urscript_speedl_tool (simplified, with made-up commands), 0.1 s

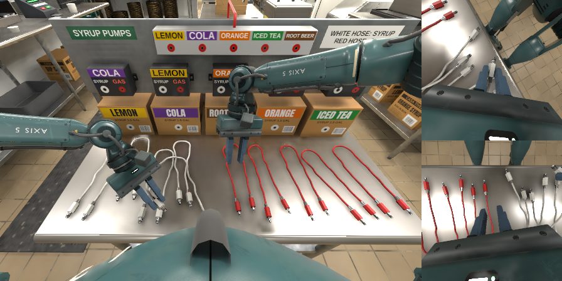R 67 381 301, -6 91 -40, -97 -14 -17, 23. L -142 434 201, 44 82 -36, -65 1 -76, 16. Base. Head 0 46. Camera 520, 0 72 70, 100 0 0

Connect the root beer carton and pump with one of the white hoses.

right: speedl(in_tool([-0.078, 0.202, 0.165, -0.34, 0.00, 0.61]), a=5)
right: rq_move(201)
left: speedl(in_tool([0.000, 0.000, 0.000, 0.00, 0.00, 0.00]), a=5)
left: rq_move(255)
set_base([0.000, 0.000, 0.00])
set_head([0.00, 0.00])
